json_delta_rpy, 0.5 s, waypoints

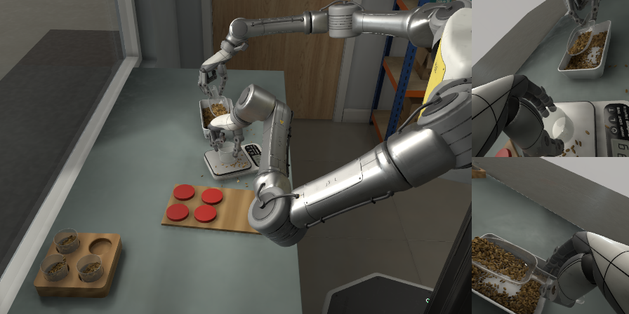R 782 -314 81, -15 21 -97, 86 52 -2, 15, tips 16 35 134, 25 66 135, 7 66 134, -11 47 60. L 628 -45 65, 0 0 -100, -97 23 0, 46, tips 13 -17 134, 26 -80 136, 7 -79 135, -11 -46 60. Base. Camera 210 951 863, 29 -74 -61, -93 -36 0

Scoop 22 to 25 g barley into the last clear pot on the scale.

{"right": {"position": {"x": -13.0, "y": 11.6, "z": 20.3}, "rotation": {"roll": 15.9, "pitch": 10.5, "yaw": -3.1}, "grip": 0.00, "thumb": {"thumb_x": -3.0, "thumb_y": 23.5, "thumb_z": -8.2}, "index": {"index_x": -1.6, "index_y": -12.6, "index_z": -4.4}, "middle": {"middle_x": -0.9, "middle_y": -9.2, "middle_z": -3.5}, "ring": {"ring_x": 0.0, "ring_y": -0.8, "ring_z": 0.5}}, "left": {"position": {"x": -0.1, "y": 0.2, "z": -0.3}, "grip": 0.30, "thumb": {"thumb_x": 0.8, "thumb_y": -14.3, "thumb_z": -1.8}, "index": {"index_x": -0.9, "index_y": 6.3, "index_z": -0.9}, "middle": {"middle_x": -0.2, "middle_y": 7.3, "middle_z": -1.9}, "ring": {"ring_x": 0.0, "ring_y": 0.2, "ring_z": 0.2}}}
